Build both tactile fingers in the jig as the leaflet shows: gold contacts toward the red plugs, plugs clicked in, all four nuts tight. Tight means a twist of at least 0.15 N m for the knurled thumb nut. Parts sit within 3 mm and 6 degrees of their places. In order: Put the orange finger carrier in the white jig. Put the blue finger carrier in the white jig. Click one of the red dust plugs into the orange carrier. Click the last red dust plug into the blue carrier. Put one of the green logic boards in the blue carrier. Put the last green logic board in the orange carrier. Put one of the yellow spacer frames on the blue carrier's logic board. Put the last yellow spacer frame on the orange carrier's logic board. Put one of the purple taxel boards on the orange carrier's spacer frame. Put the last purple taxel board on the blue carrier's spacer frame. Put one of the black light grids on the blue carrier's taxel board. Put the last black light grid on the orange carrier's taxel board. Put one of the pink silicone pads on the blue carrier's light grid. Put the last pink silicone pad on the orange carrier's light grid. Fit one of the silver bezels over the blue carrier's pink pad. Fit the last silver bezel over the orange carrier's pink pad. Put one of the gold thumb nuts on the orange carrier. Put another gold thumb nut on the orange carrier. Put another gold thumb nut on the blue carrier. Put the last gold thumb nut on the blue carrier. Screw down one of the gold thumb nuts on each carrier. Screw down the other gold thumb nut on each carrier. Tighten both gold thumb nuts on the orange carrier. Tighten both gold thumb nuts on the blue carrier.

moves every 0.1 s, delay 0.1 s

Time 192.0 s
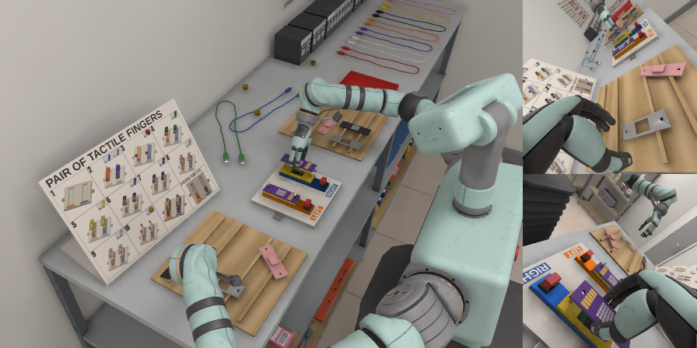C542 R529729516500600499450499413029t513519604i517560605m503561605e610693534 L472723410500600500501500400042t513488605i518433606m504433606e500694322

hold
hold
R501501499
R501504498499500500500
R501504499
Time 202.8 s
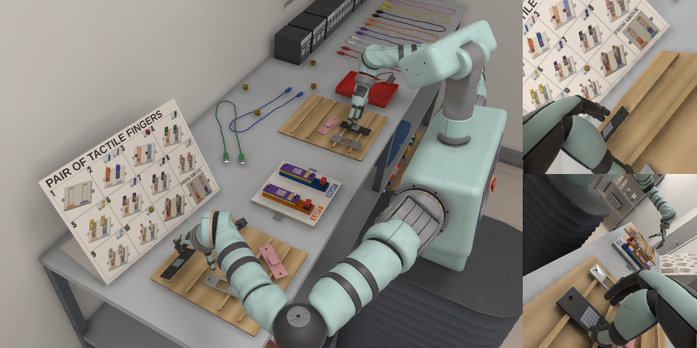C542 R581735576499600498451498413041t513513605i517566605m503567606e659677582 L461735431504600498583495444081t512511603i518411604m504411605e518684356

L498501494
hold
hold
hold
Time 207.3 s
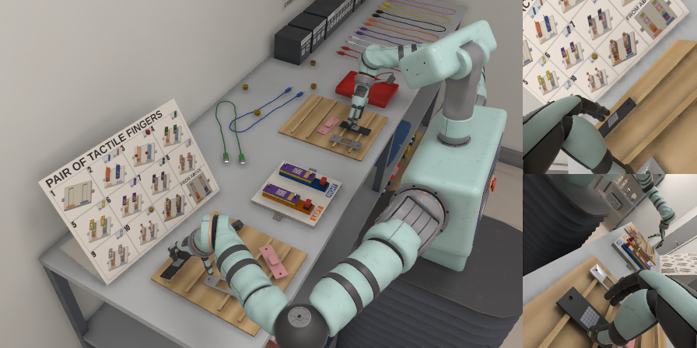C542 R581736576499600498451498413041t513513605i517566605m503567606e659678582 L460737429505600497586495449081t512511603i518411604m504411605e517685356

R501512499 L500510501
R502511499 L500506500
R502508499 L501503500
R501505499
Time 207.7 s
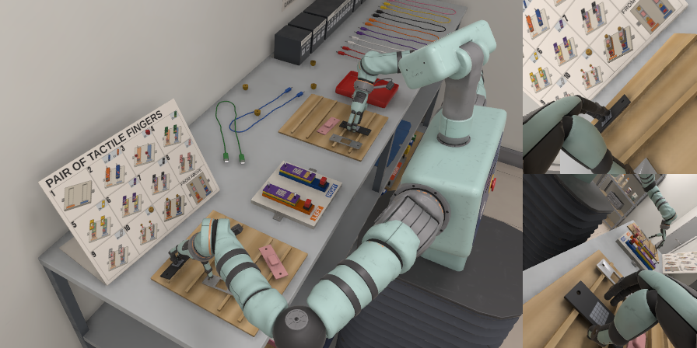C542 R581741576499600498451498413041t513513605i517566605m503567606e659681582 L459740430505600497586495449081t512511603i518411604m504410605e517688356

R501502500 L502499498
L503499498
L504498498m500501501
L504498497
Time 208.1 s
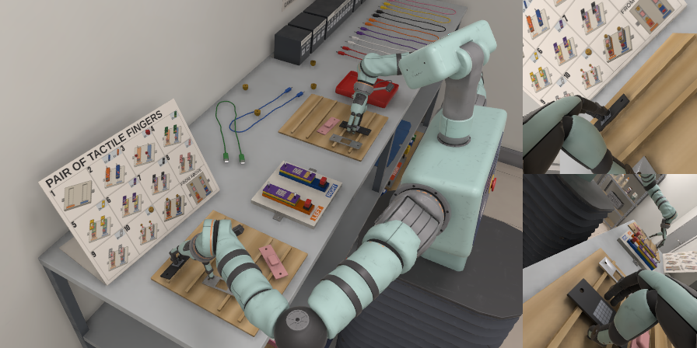C542 R581742576499600498451498413041t513513605i517566605m503567606e659682582 L460740429504600497586495449081t512511603i518410604m504409605e518687356

L504498497m500502501
L504498497
L504498497m500504501
L504499498
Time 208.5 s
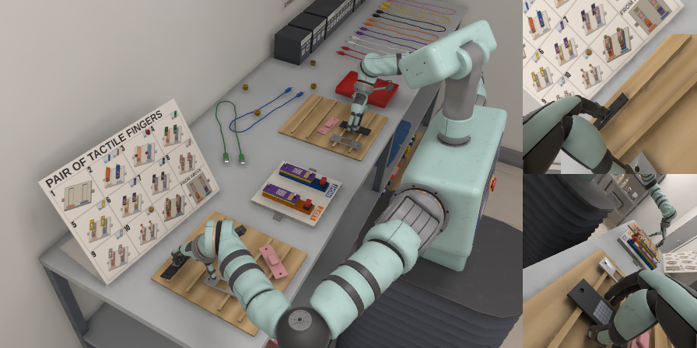C542 R581742576499600498451498413041t513513605i517566605m503567606e659682582 L461740429504600497586495449081t512511603i518410604m504408605e519686355

L504499498m500505501
L504500498i500501501
L503500498m500507501
hold
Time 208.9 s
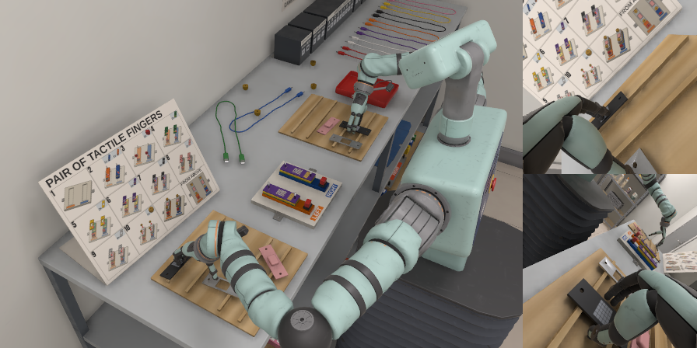C542 R581742576499600498451498413041t513513605i517566605m503567606e659682582 L462740428504600498586495449081t512511603i518411604m503407605e519685354

Li500499500m500508501
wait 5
Lm500503501
hold
hold
hold
Lm500502501
hold
hold
Lm500502501
hold
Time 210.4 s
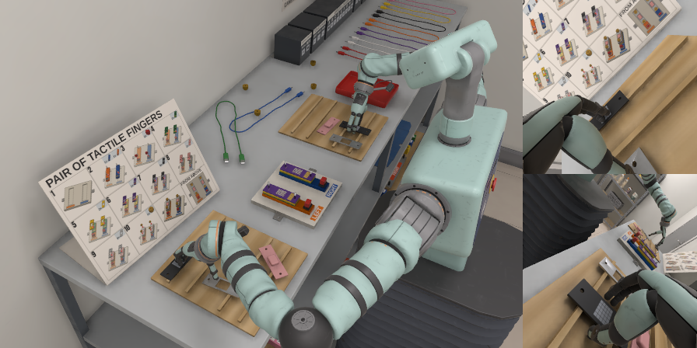C542 R581742576499600498451498413041t513513605i517566605m503567606e659682582 L463739428504600498586496449081t512511603i518410604m503411606e519685354

hold
hold
Lm500501501
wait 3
R500499499t500505500i500495500m500494500 L500500499
Rt500511500i500489500m500489500 L500499499500499499500
Rt500503500i500498500m500499500 L500497498m501500500
Rt500508498i500496499m500498499 L501496498
Rt501513497i500494498m501498498 L501494499498500497500m500499499
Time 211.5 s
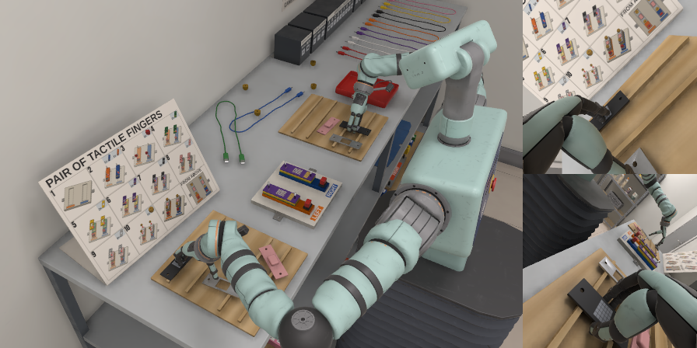C542 R581742576499600498451498413032t513517605i517561606m503562606e659682582 L462739428504600498586495450081t512511603i518410604m504411606e519684354

Rt501515496i500490498m501495498 L502493499497500495500
hold
Rt501514497i500490498m500494499
R501497499
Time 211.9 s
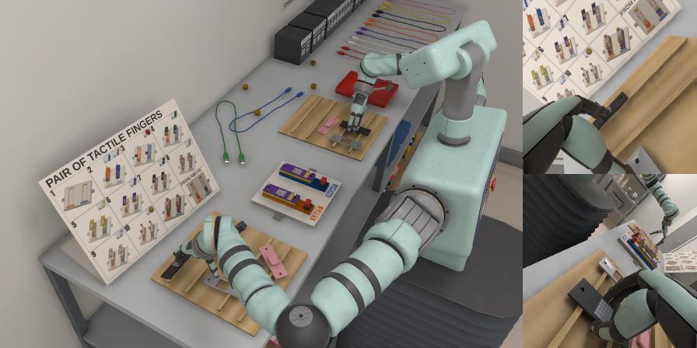C542 R581742576499600498451498413029t513519604i518561605m504562605e659682582 L463737428509599495586490450081t512511603i518410604m504411605e518683355

R501495499
R501492499
R501488500
R501482500
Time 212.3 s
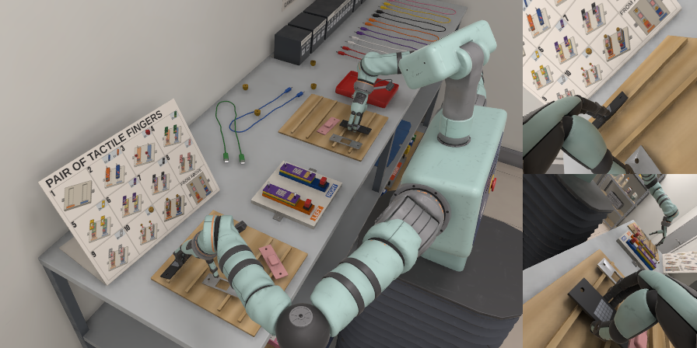C542 R581740576499600498451498413029t513519604i518561605m504561605e659680582 L463737428509599495586490450081t512511603i518410604m504411605e518683355

R501479499
R501486499
hold
hold
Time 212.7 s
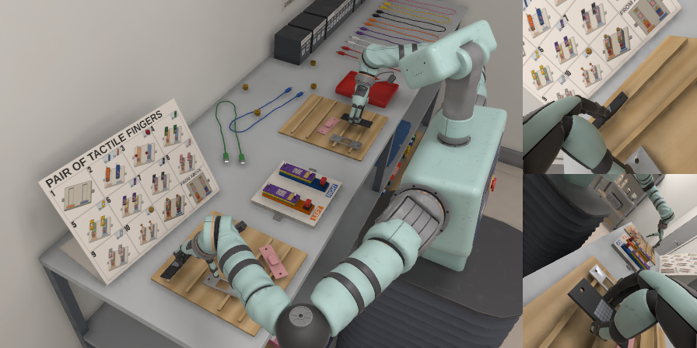C542 R581734576499600498451498413029t513519604i518561605m504561605e659676582 L463737427509599495586490450081t512511603i518410604m504411605e518683355

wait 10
Li500498499m500498500
Li501497499m500492498
Li501497499m500492498
Li501495498m500492498
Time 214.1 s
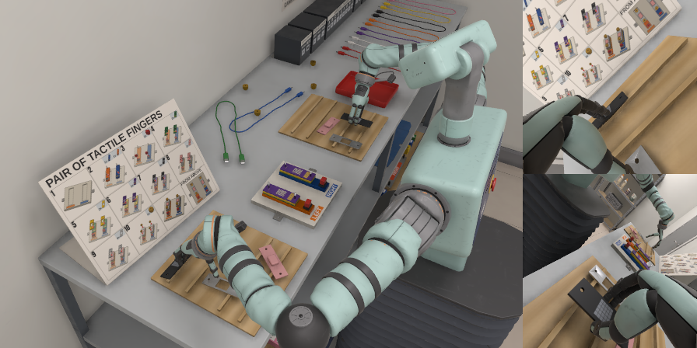C542 R581734576499600498451498413029t513519604i518561605m504561605e659676582 L463737428509599495586490450081t512511603i518408603m504406604e518683355

Lm500492497
Lm500492497
Li501497498m500493497
Rt502515497 Li501497498m500495498
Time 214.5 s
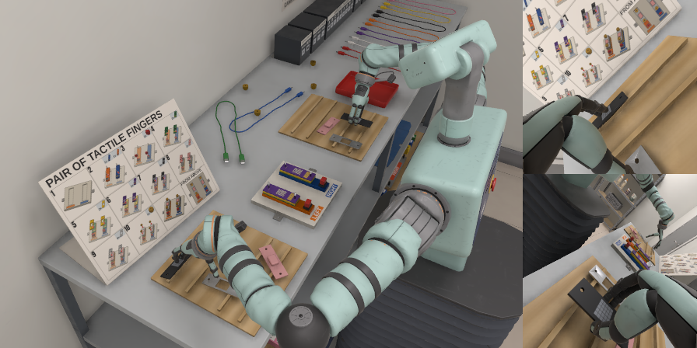C542 R581734576499600498451498413029t513519604i518561605m504561605e659676582 L463737428509599495586490450081t512511603i519405602m504397601e518683355

Lm500497499
Lm500497499
hold
Lm500498499
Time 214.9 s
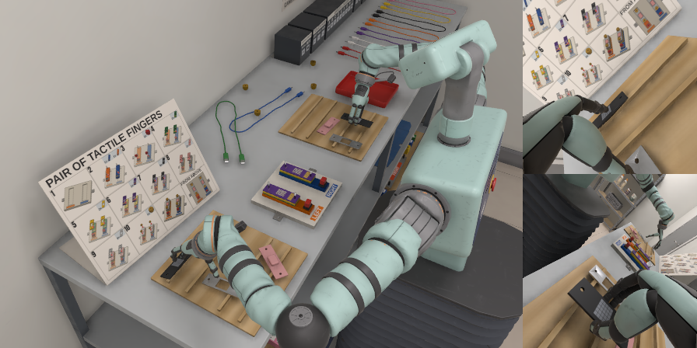C542 R581734576499600498451498413029t514519605i518561605m504561605e659676582 L463737428509599495586490450081t512511603i520405602m504392599e518683355

Lm500498500
Li498506503
Li499503502m500498500
Li500508503m500497499
Li502508503
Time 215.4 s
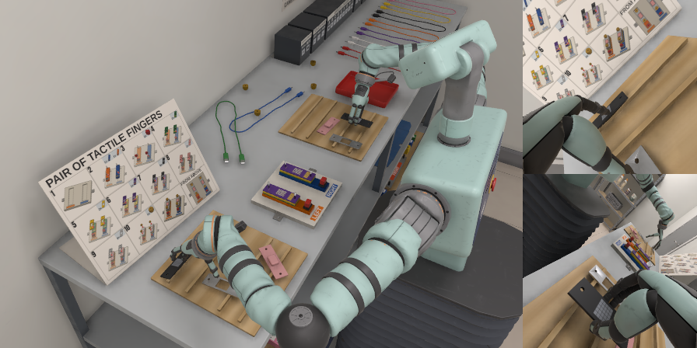C542 R581734576499600498451498413029t514519605i518561605m504561605e659676582 L463737428509599495586490450081t512511603i518410604m504388599e518683355

Li503508502
Li503509502
Li502509502
Li501508501
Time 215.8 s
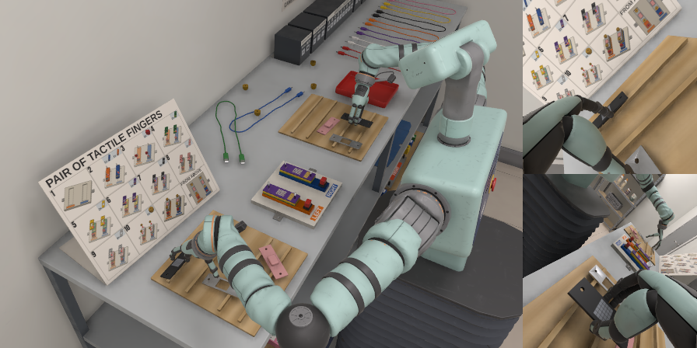C542 R581734576499600498451498413029t514519605i518561605m504561605e659676582 L463737428509599495586490450081t512511603i522421607m504387598e518683355

Li500508501
Li499508501
Li499508500
Li499508500
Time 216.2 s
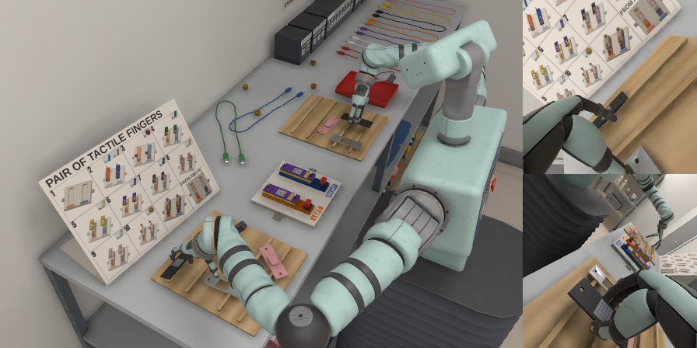C542 R581734576499600498451498413029t514519605i518561605m504561605e659676582 L463737428509599495586490450081t512511603i521431608m504387598e518683355

Li499508500
R501497499 Li499508499
R499490496 Li499508499
R495484492 Li499508499
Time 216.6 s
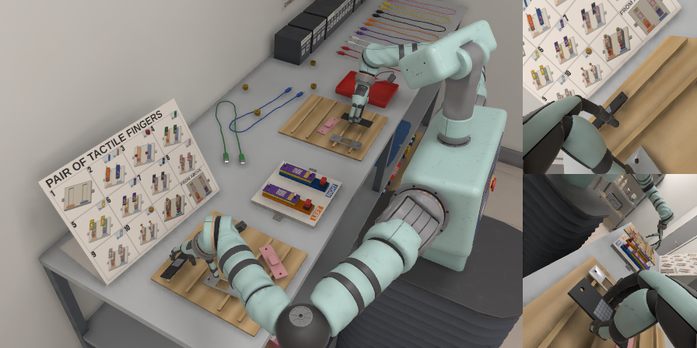C542 R581732576499600498451498413029t514519605i518561605m504561605e659675582 L463737428509599495586490450081t512511603i520441607m504387598e518683355

R486485481 Li499508499
R476490471 Li499508498
R471495465 Li499508498
R469497463 Li499508498
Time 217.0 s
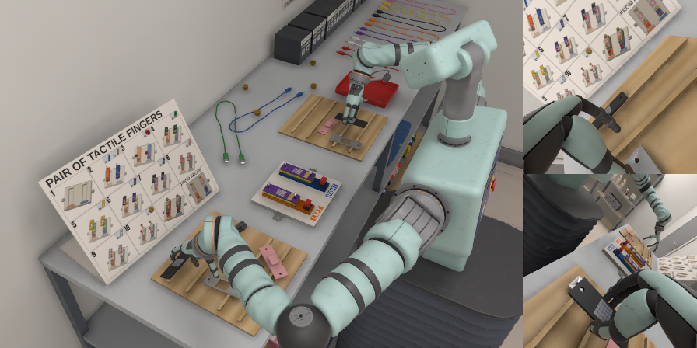C542 R571728565500600498451498413029t514519605i518561605m504561605e653680584 L463737428509599495586490450080t512511603i519451606m504387598e518683355

R469498462 Li499508497
R469498461 Li499508497
R469498462499501501500 Li499507497
R469499462 Li499506497
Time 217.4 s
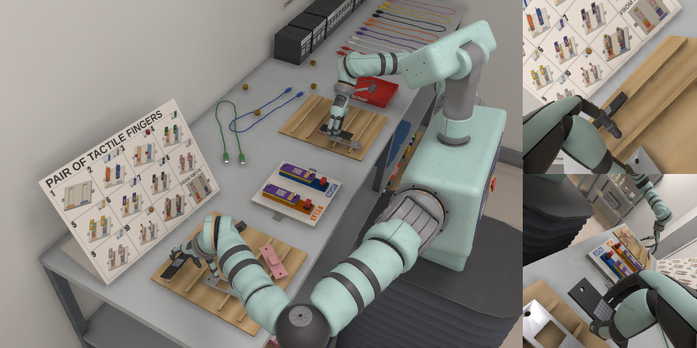C542 R557728548500600498450498413029t514519605i518561605m504561605e637689586 L463737428509599495586490450075t512511603i518460602m504387598e518683355

R469499462
R469498462 Li500503498
R470498462 Li500502498
R470499462
